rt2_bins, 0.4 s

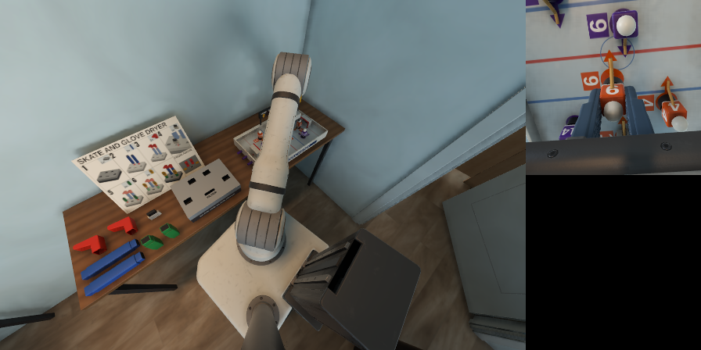R 359 -575 880, 0 1 -100, 98 -20 -1, 23. Base. Head -49 58. Camera -31 97 1584, 35 -40 -85, -76 -65 0

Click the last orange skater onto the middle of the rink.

0 128 128 122 128 128 128 254 128 128 128 128 128
